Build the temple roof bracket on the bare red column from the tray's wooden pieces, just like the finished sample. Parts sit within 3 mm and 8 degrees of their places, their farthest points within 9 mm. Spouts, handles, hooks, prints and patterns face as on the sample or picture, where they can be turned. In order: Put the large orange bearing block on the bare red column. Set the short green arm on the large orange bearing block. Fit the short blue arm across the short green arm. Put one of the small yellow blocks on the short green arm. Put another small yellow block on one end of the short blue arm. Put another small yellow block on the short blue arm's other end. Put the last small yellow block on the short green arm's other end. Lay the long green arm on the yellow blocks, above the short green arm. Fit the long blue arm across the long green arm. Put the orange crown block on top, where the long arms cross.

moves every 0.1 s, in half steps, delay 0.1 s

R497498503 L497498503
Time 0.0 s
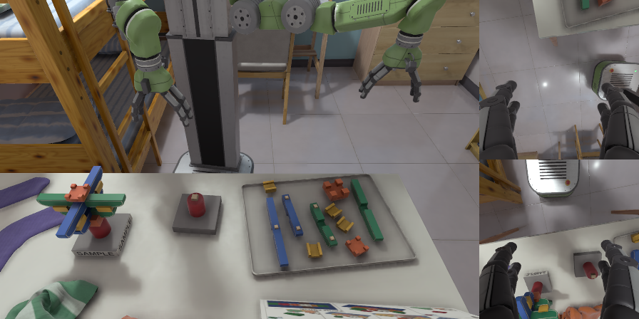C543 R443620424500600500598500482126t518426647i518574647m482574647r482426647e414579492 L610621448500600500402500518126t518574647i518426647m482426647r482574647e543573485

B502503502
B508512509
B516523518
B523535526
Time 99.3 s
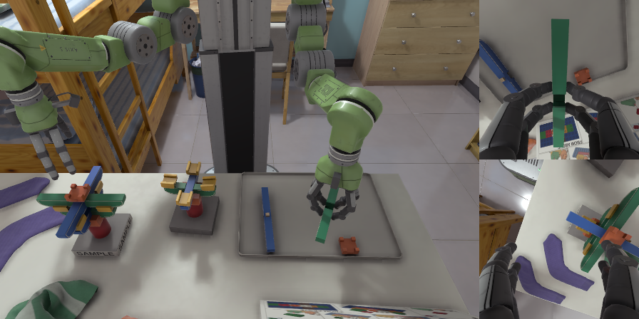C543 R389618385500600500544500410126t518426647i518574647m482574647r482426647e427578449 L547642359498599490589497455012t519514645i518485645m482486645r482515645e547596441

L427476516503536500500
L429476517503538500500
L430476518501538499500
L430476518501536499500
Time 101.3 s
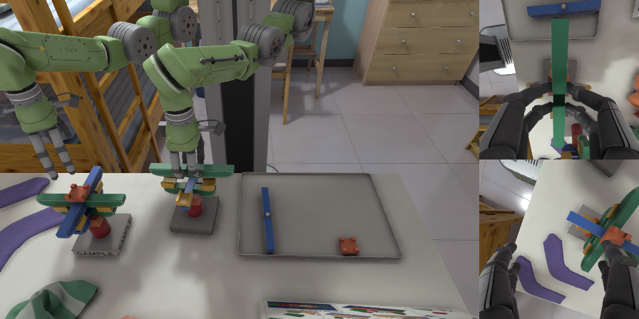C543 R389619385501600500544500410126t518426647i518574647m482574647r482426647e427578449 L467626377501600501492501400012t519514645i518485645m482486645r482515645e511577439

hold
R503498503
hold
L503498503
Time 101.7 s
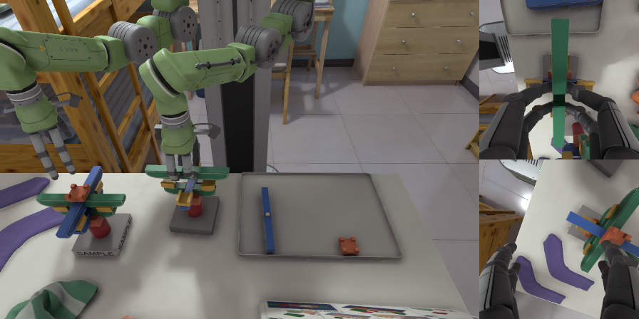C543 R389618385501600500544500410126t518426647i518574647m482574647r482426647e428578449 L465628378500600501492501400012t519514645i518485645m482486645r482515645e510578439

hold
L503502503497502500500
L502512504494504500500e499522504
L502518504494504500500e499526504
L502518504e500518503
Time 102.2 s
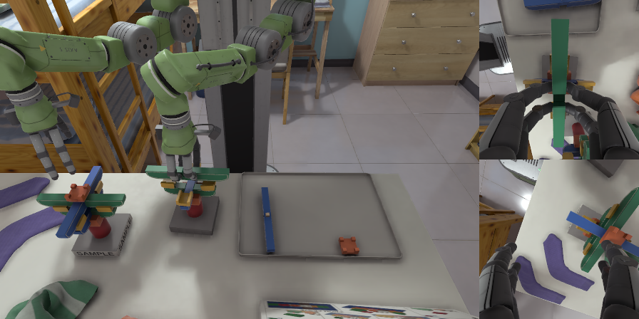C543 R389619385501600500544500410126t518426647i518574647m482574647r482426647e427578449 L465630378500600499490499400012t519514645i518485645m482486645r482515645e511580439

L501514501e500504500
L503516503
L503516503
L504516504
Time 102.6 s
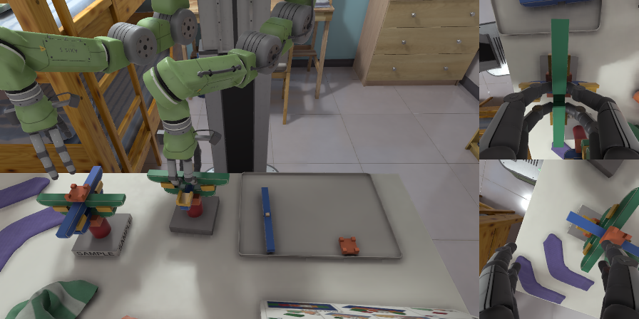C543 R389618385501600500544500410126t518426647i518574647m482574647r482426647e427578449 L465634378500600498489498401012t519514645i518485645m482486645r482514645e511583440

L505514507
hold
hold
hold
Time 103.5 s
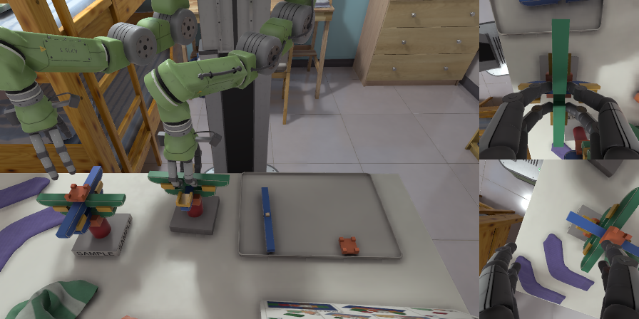C543 R389619385501600500544500410126t518426647i518574647m482574647r482426647e427578449 L465634378500600498489498401017t519516646i518483646m482484646r482517645e511584440

L500498503t500502500i500498500m500498500r500501500
Lt500505500i500494500m500494500r500505500
L500498503t500507501m500494501r500507501
Lt500505501m500495501r500505501
L503494503t499503501i500496501m500496501r500504501
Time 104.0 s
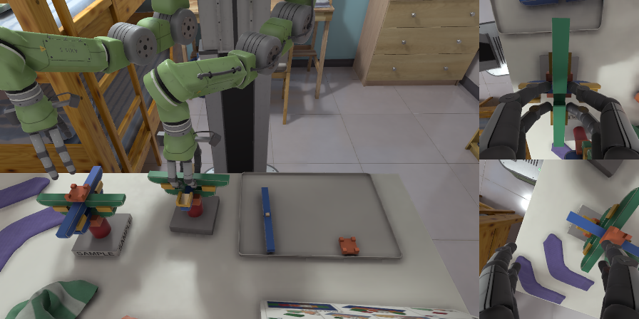C543 R389619385501600500544500410126t518426647i518574647m482574647r482426647e427578449 L465634378500600498489498401026t519521646i518479646m482479646r482521646e511583440

L503472503
L507450501
L530444497500510500500t500501500
L555454490500520500500
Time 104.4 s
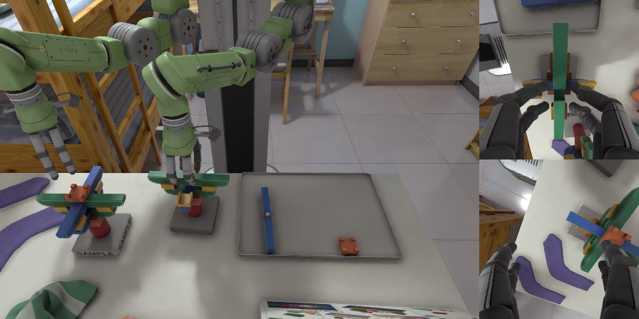C543 R389618385501600500544500410126t518426647i518574647m482574647r482426647e427578449 L465629378500600498489498401032t518524647i518476647m482476647r482524647e511581440

L564472485501528499500
L560488484501534499500
L556496482500536500500
L554500481499538499500
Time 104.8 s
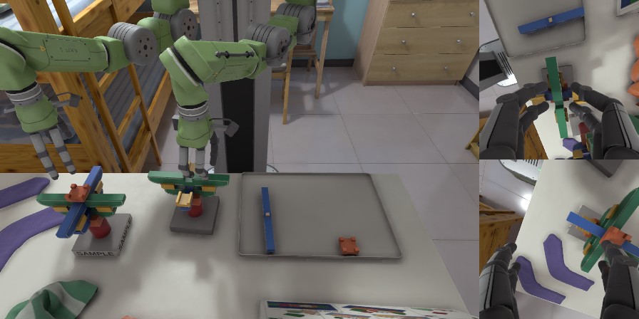C543 R389618385501600500544500410126t518426647i518574647m482574647r482426647e427578449 L476623375499600499471498404033t518525647i518475647m482476647r482525647e516578440

L553502483499538499500
L551506484501538499500
L552510487500536500500
L552516487500536500500
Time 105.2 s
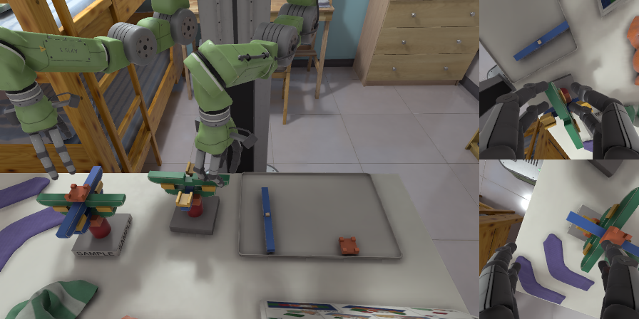C543 R389619385501600500544500410126t518426647i518574647m482574647r482426647e427578449 L487624371499600499446499416033t518525647i518475647m482476647r482525647e522577439

L549524490499536499500
L546528493499536499500
L542534497500538500500
L540538500500538500500
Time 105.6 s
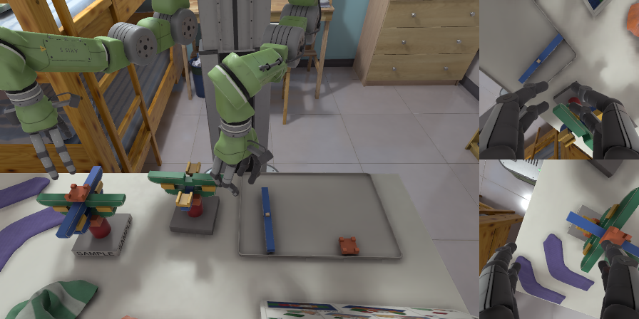C543 R389618385501600500544500410126t518426647i518574647m482574647r482426647e427578449 L497629368500600498426499433033t518525647i518475647m482476647r482525647e526579439

L537542503500536500500
L534544506499536499500
L529546507499538499500
L526546507500538500500
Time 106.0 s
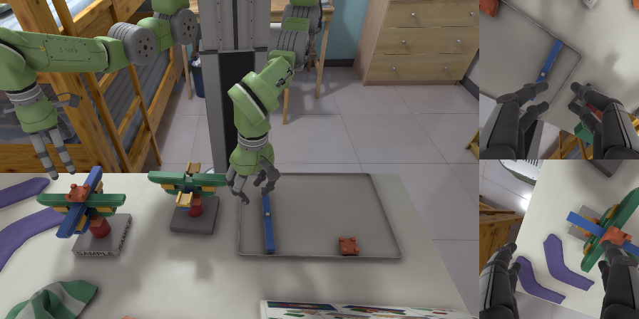C543 R389619385501600500544500410126t518426647i518574647m482574647r482426647e427578449 L505637368499600499410499456033t518525647i518475647m482476647r482525647e530583441

L526548510501536499500
L526550510501536499500
L526554513500536500500
L526554513500532500500
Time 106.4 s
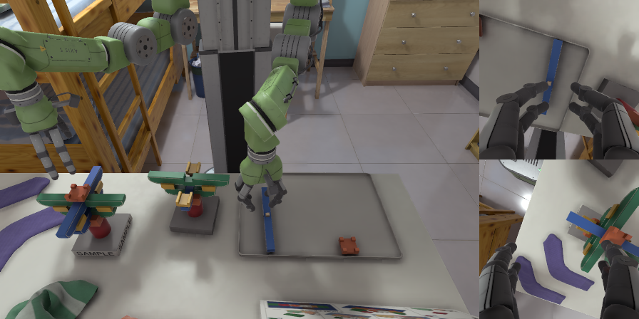C543 R389619385501600500544500410126t518426647i518574647m482574647r482426647e427578449 L510648369500600500402500482033t518525647i518475647m482476647r482525647e533586443

L526548513500520500500
L519538512499510501500
L512520508
hold
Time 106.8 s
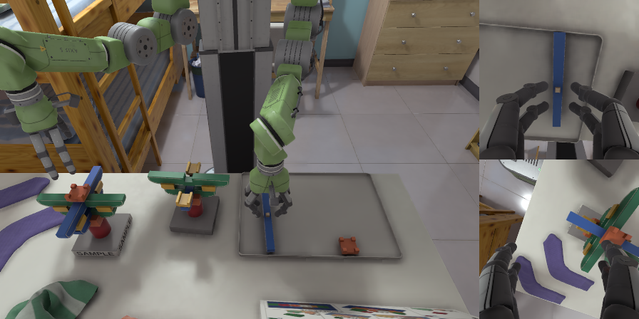C543 R389618385501600500544500410126t518426647i518574647m482574647r482426647e427578449 L515658371500600500400500498033t518525647i518475647m482476647r482525647e535591446

L501498501499500499500
hold
hold
L500518503
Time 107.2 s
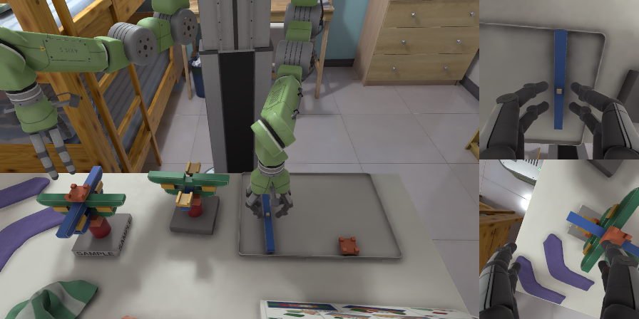C543 R389619385501600500544500410126t518426647i518574647m482574647r482426647e427578449 L515659371500600499400500499033t518525647i518475647m482476647r482525647e535591446

L500534503501500501500
L502538504
L503528503500500500500t500497500i500503500m500503500r500497500
L501516501t500491500i500509500m500508500r500492500
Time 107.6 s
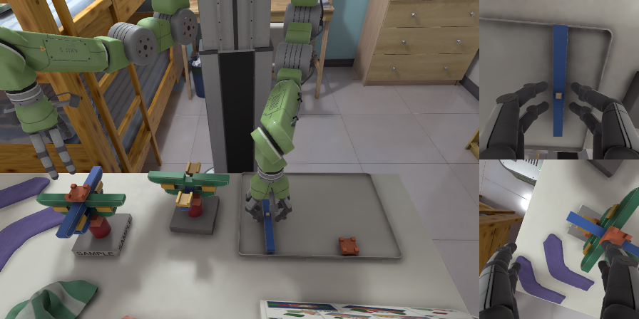C543 R389618385501600500544500410126t518426647i518574647m482574647r482426647e427578449 L515665372500600500400500499033t518525647i518475647m482476647r482525647e535593446

L501506501t500488500i500512500m500512500r500488500
Lt500492497i500512496m500512496r500488496
Lt500499500i500502500m500501500r500499500
Lt500491497i500512496m500511496r500489496
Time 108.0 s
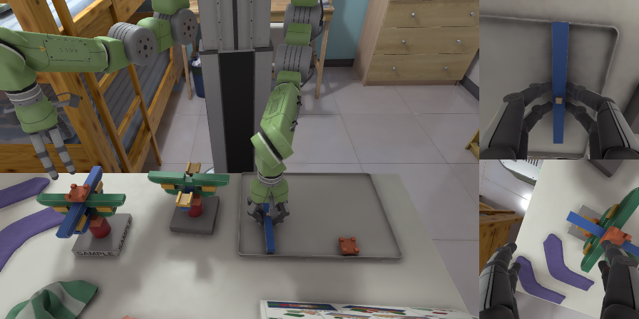C543 R389618385501600500544500410126t518426647i518574647m482574647r482426647e427578449 L515667371500600500400500499016t518516647i518484647m482484647r482516647e535594446

Lt500478491i500528487m500528487r500472487
Lt500468482i500543472m500542473r500457473
L501494501t500467480i500545468m500544469r500456470
L501474501t500469481i500544470m500543471r500458472
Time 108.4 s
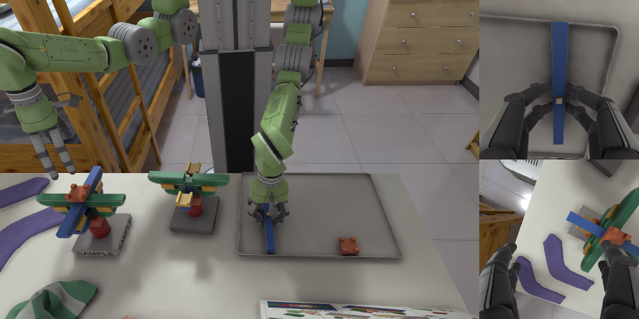C543 R389619385501600500544500410126t518426647i518574647m482574647r482426647e427578449 L515667372500600500400500499013t518514646i518485646m482485646r482514646e535594446

L500448503t500470482m500542472r500459473
L493422505i500543471r500460473
L485406505
L476398506500504500500
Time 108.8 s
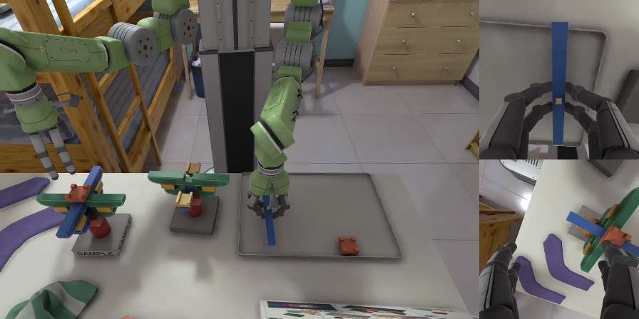C543 R389619385501600500544500410126t518426647i518574647m482574647r482426647e427578449 L514658372500600500400500499012t518514646i518485646m482485646r482514645e535591447

L466398508
L458400511501506499500
L453404514503506500500
L443412519503506500500
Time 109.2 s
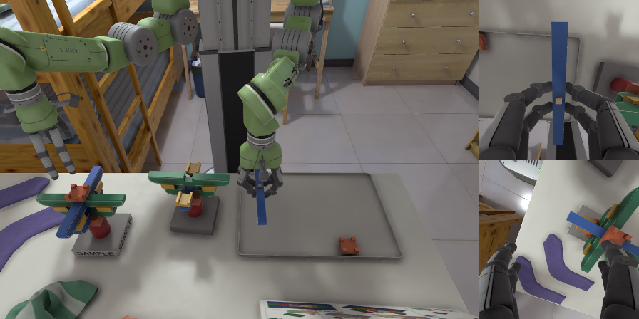C543 R389618385501600500544500410126t518426647i518574647m482574647r482426647e427578449 L508637373500600499400500501012t518514646i518485646m482485646r482514645e532583446

L431422524501506501500
L417442528500506500500
Re500502497 L407460527500506500500e457466494
L401480522501506501500
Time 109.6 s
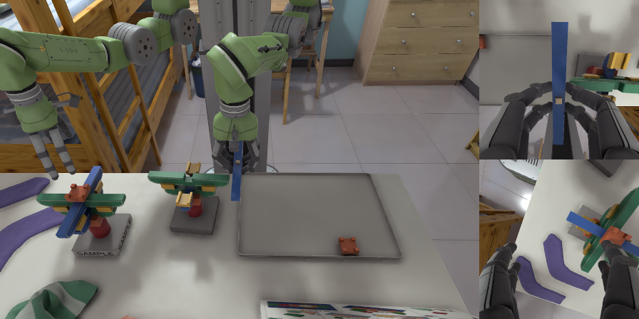C543 R389618385501600500544500410126t518426647i518574647m482574647r482426647e427578449 L493621377500600500400500506012t518514646i518485646m482485646r482514645e526574446

L400492513501506501500
L409504500
L421510489
L447520488
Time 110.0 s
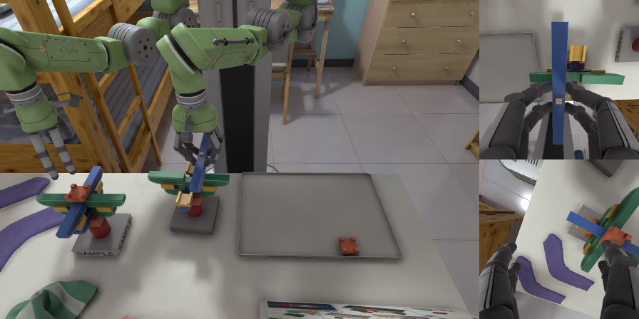C543 R389619385500600500544500410126t518426647i518574647m482574647r482426647e427579448 L473619380501600501400501509012t518514646i518485646m482485646r482514645e515570442

L473524492
L493516499
hold
hold
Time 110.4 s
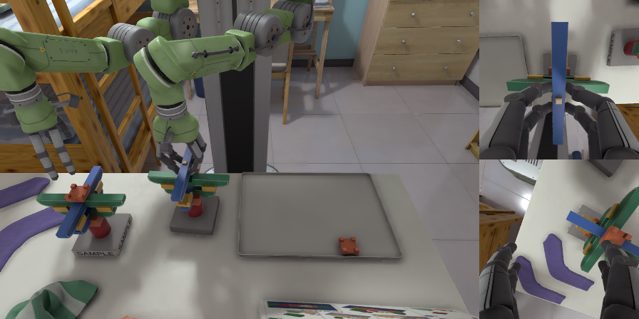C543 R389619385501600500544500410126t518426647i518574647m482574647r482426647e427579449 L464623378501600501400501509012t518514646i518485646m482485646r482514645e510570439

hold
L501504499494502500500
L503510497492504501500
L504514501
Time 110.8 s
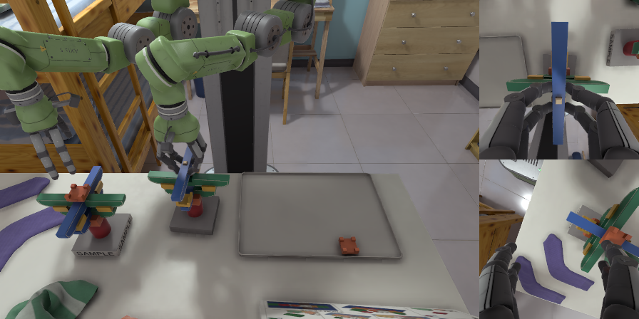C543 R389618385501600500544500410126t518426647i518574647m482574647r482426647e427579449 L465624378500600499400500510012t518514646i518485646m482485646r482514645e510571440

L503512503
L503514503
L503514503
L503516503
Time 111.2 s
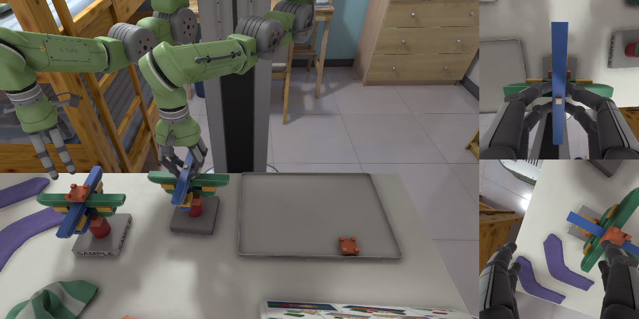C543 R389618385501600500544500410126t518426647i518574647m482574647r482426647e427579449 L465627377500600497401500511012t518513646i518485646m482485646r482514645e511574441

L503518503
L503520503
L503518503i500544470r500460474
L503512503
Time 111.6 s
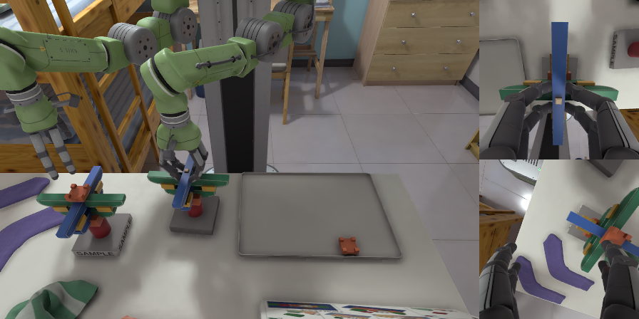C543 R389618385501600500544500410126t518426647i518574647m482574647r482426647e427579448 L465630377500600497401500511012t518513646i518485646m482485646r482514645e511575441

hold
hold
L503518505
L505524507
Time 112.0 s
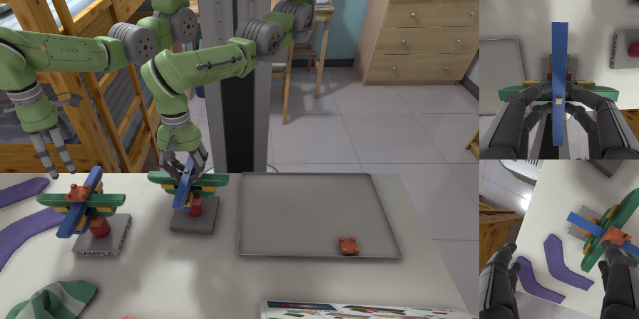C543 R389618386501600500544500410126t518426647i518574647m482574647r482426647e427579448 L465630377500600497401500511012t518514646i518485646m482485645r482514645e511575441

L506528508
L506534508t500469481m500543471r500458471
L508540509
L508544509
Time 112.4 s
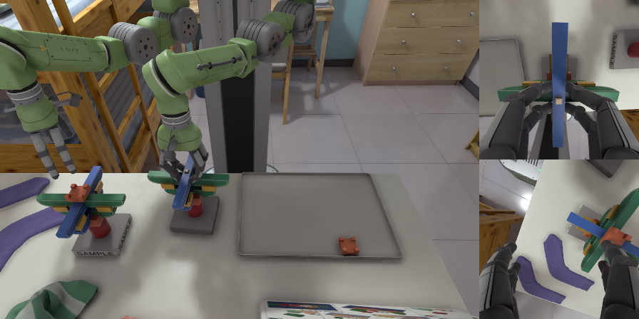C543 R389618386501600500544500410126t518426647i518574647m482574647r482426647e427579448 L465630377499600496401500511012t518513646i518485646m482486645r482514645e511576441

L508544509i500545469r500458472
hold
hold
L509548508
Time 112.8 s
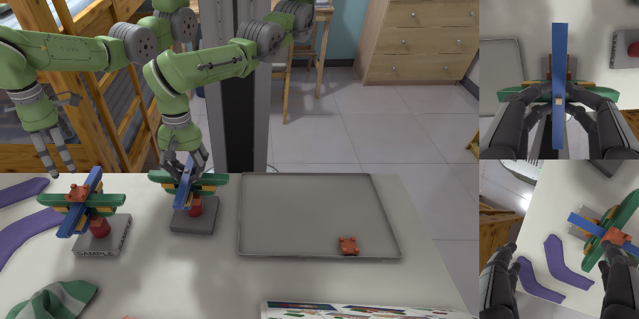C543 R389618386500600500544500410126t518426647i518574647m482574647r482426647e427579448 L465630378499600496401499511012t518513645i518485646m482485644r482514644e511576441

L510552509
L509558511
L511560512
L511562512
hold
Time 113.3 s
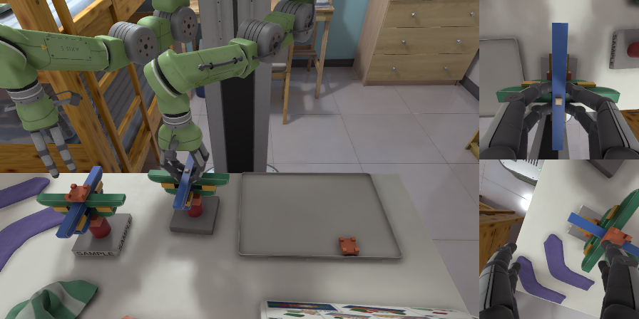C543 R389618386500600500544499410126t518426647i518574647m482574647r482426647e427579448 L465631378499600495401499511012t518513645i518485646m482485644r482514644e511577441

hold
L509548508
L507534504
L504522501501500499500
L504510501
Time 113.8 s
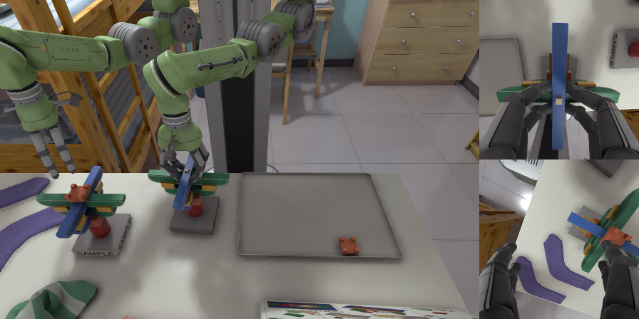C543 R389618386501600500544500410126t518426647i518574647m482574647r482426647e427579448 L465630378499600496401500511012t518513645i518485646m482485644r482514644e511576441

L503502503
L503498503
L503498503
hold
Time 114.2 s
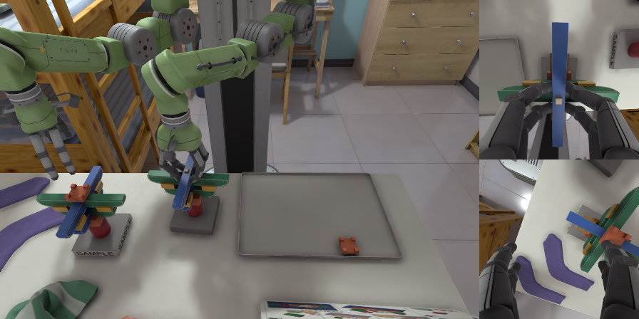C543 R389619385501600500544500410126t518426647i518574647m482574647r482426647e427579448 L465630377500600497401500511012t518513645i518485646m482485645r482514645e511576441

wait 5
L503500503
hold
hold
L503498503
L503498505
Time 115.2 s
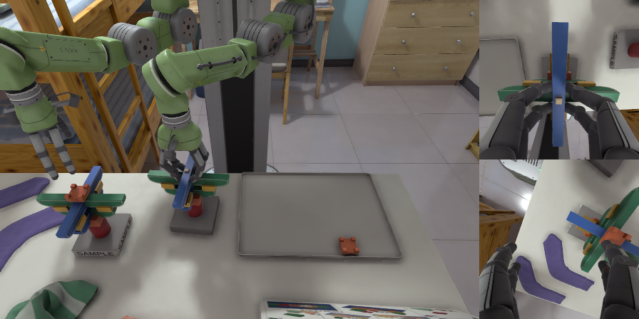C543 R389618385501600500544500410126t518426647i518574647m482574647r482426647e427579449 L465630378499600496401500511012t518513645i518485646m482485645r482514645e512576441

hold
L502500507
L503504505
L503508505
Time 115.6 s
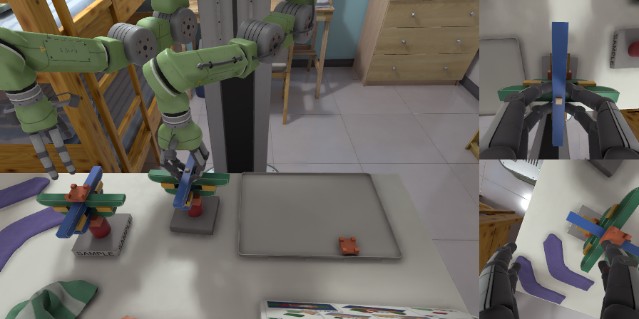C543 R389618385501600500544500410126t518426647i518574647m482574647r482426647e427579449 L465630378499600496401500511012t518513645i518485646m482485645r482514645e512576442

hold
hold
hold
L503502503
L503498503
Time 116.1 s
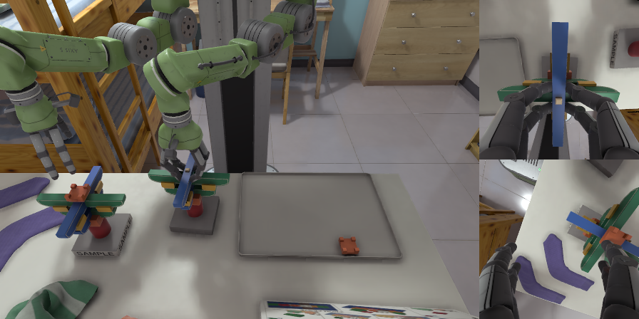C543 R389618385501600500544500410126t518426647i518574647m482574647r482426647e427579448 L465630378499600496401500511012t518513645i518485646m482485645r482514645e512577442

L501494501
L500490503
L500490503i500544470m500544470r500457470
hold
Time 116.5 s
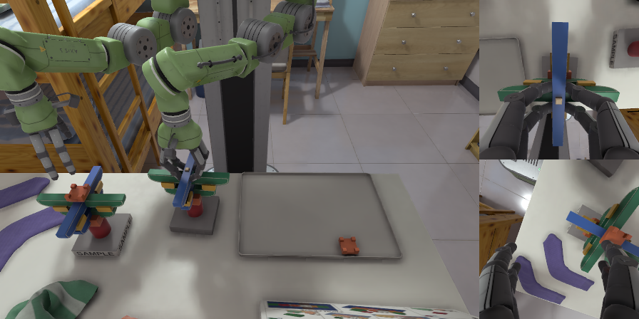C543 R389619385501600500544500410126t518426647i518574647m482574647r482426647e427579449 L465629378500600496401500511012t518513645i518485646m482485645r482514645e512576442

L503496503
hold
hold
L501500501506500500500
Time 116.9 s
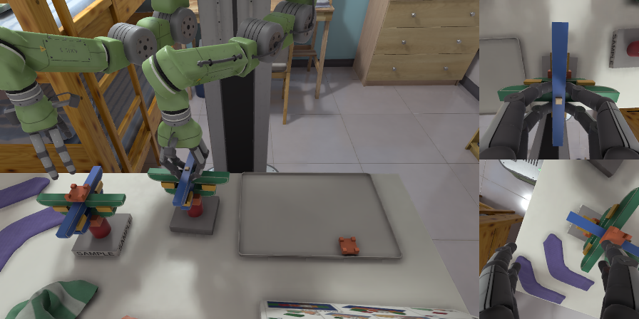C543 R389618385501600500544500410126t518426647i518574647m482574647r482426647e427579449 L465629378500600496401500511012t518513645i518485646m482485645r482514645e512576442

L501502499510500498500
L501502499513500498500
L501502499514500499500
L503502500513500501500
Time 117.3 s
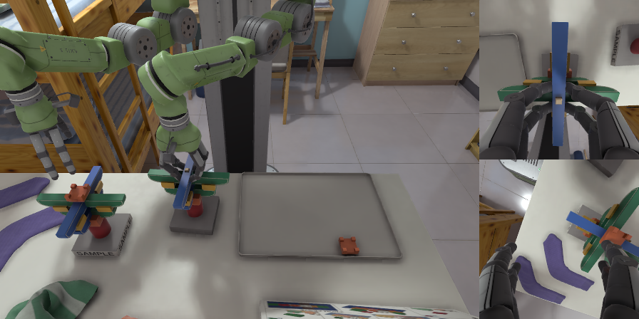C543 R389619385501600500544500410126t518426647i518574647m482574647r482426647e427579449 L465629378501600504401500511012t518513645i518485646m482485645r482514645e510573439

L503500500511500499500
hold
L503498503503500500500
hold
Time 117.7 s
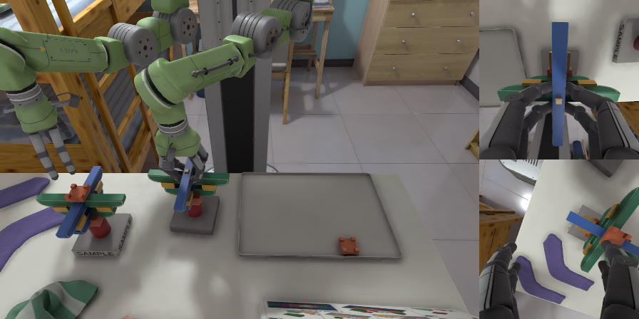C543 R389619385501600500544500410126t518426647i518574647m482574647r482426647e427579449 L465630377501599510401500511012t518513645i518485646m482485645r482514645e509570434

hold
hold
hold
L502498504
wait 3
L502502504
L502506504
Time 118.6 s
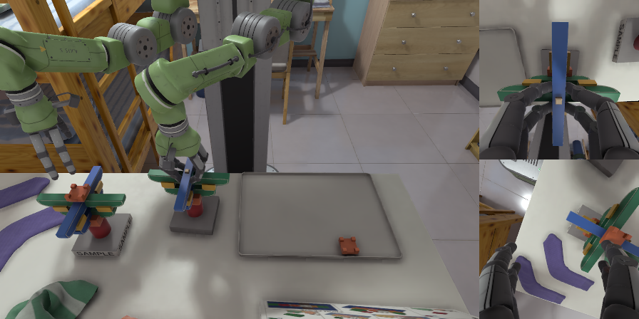C543 R389619385501600500544500410126t518426647i518574647m482574647r482426647e427579449 L465630378501599511401500511012t518513645i518485646m482485645r482514645e509570435

L502508504496500502500
L502506504490500502500
L502506507489500501500
L502508507487500499500
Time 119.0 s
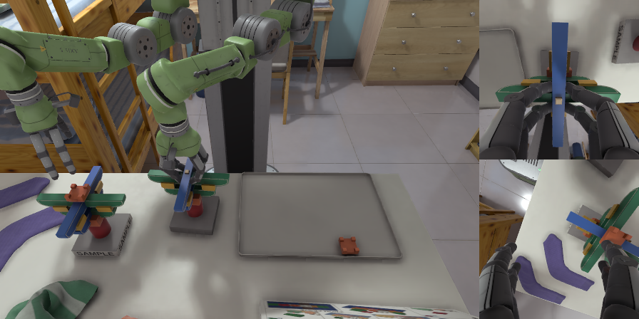C543 R389618385501600500544500410126t518426647i518574647m482574647r482426647e427579449 L465631378500600508401499511012t518513645i518485646m482485645r482514645e510572436

L500508506486500501500
L500510506487502502500
hold
L503506503497500500500
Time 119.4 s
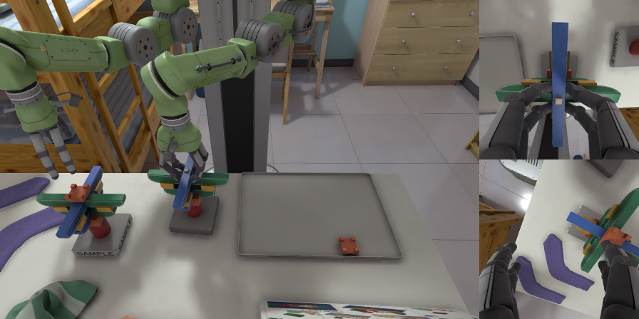C543 R389618386501600500544500410126t518426647i518574647m482574647r482426647e427579448 L464631378500600499401500511012t518513645i518485646m482485645r482514645e511576441

hold
hold
L501500501t500476488i500535481m500536479r500465480
Lt500492497i500513495m500514495r500487495
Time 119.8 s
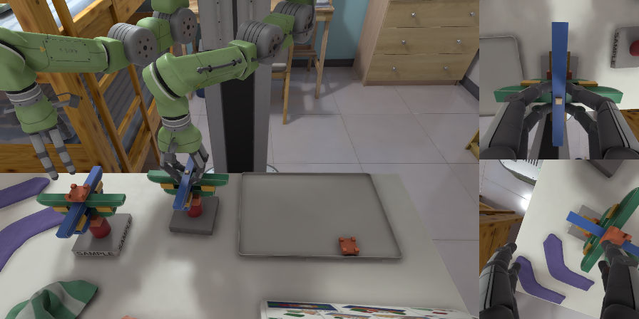C543 R389619385501600500544500410126t518426647i518574647m482574647r482426647e427579448 L464632378499600497401500511012t518513645i518485646m482485645r482514645e511577442

L501498499t500501500i500500501m500500501r500500501
Lt500501500i500499500m500499500r500501500
L501500501t500501499i500499499m500499499r500501499
Lt500502499i500499499m500499499r500501499
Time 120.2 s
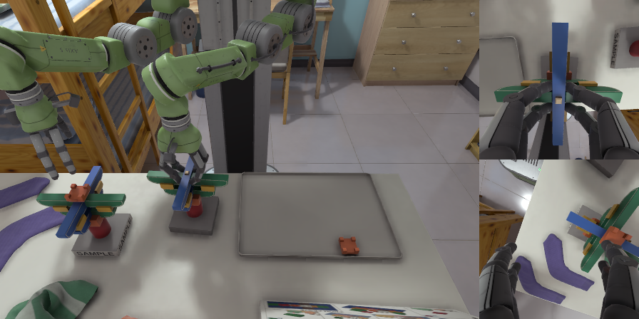C543 R389618385501600500544500410126t518426647i518574647m482574647r482426647e427579449 L464632378500600497401500511017t518516646i518483647m482483646r482516646e511576441

Lt500502499i500498499m500498499r500502499
Lt500502500r500502500
hold
L501494501t500502501i500498501m500499501r500501501
L504482501503500500500t500502501m500499501r500502501
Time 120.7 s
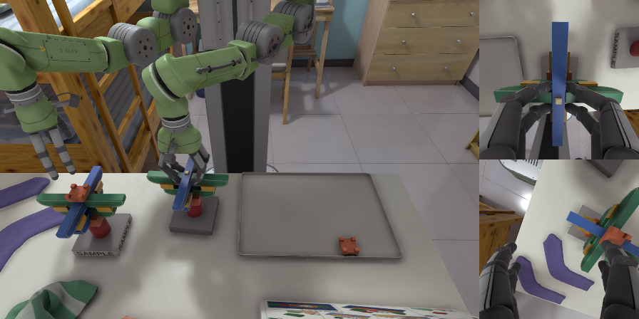C543 R389618385501600500544500410126t518426647i518574647m482574647r482426647e427579449 L464632378500600497401500511021t518518645i518481646m482481645r482518645e511577441

L504470501504500498500t500500501i500501501m500499502r500501502
L504476501t500497501i500505500m500503501r500498501
L501488501t500496501r500497501
Lt500495500i500505500m500505500r500495500
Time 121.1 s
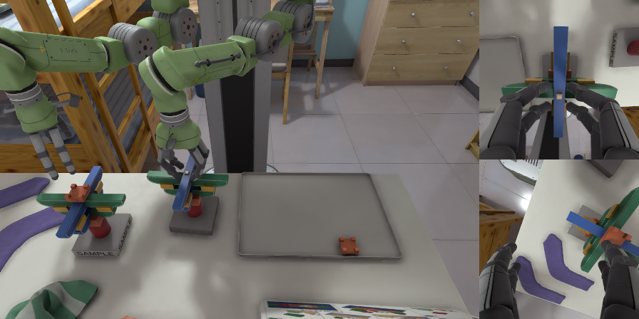C543 R389618385501600500544500410126t518426647i518574647m482574647r482426647e427579449 L465628378500600499401500511022t518519647i518481647m482480647r482519647e511574440

Lt500494500i500505500m500505500r500495500
Lt500494500i500505500m500505500r500495500
Lt500495500i500505500m500505500r500495500
Lt500494500i500505500m500505500r500495500
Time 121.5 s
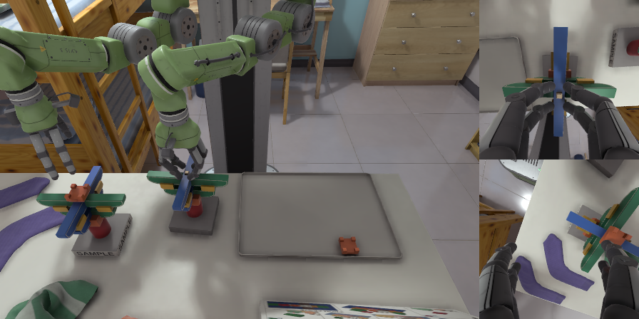C543 R389618385501600500544500410126t518426647i518574647m482574647r482426647e427579449 L465627378500600499401500511009t518512647i518487647m482486647r482514647e511573440

L503500503t500494500i500505500m500505500r500495500
L503504503i500505500m500505500r500495500
L504510504i500505500m500505500r500495500
L504516504t500493497i500509496m500508497r500492497
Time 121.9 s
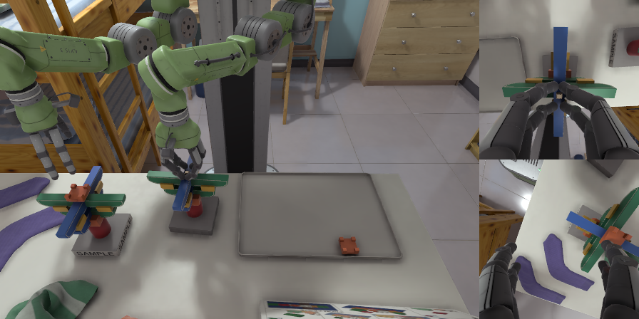C543 R389618385501600500544500410126t518426647i518574647m482574647r482426647e427579449 L465628378500600499401500511000t518506647i518492647m482491647r482508647e511574440

L504518504t500480489i500527484m500525485r500474485
L504518504t500470480i500540470m500539471r500461471
L506522505t500468477i500544464m500542466r500458466
hold
